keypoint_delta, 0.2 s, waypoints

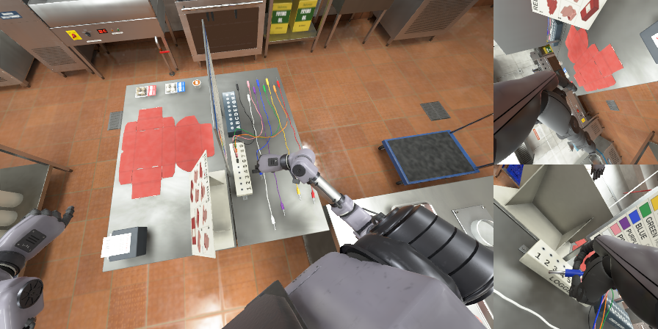R 59 730 256, -32 93 21, -95 -30 -12, 1, tips 14 35 108, 22 56 109, 5 45 63, -12 43 55, -28 40 51. L -573 490 19, -77 49 40, -59 -33 -74, 71, tips 15 12 123, 26 -104 124, 5 -44 74, -11 -40 66, -27 -37 59. Base. Head -34 69. Camera 843, 0 93 36, 100 0 0

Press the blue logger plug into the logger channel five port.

R483504496471480536481481533t506520488i499482488m500500500r500500500l500499501 L500500500497499497503501503t500500500i500500500m500500500r500501500l500500500 B500500500
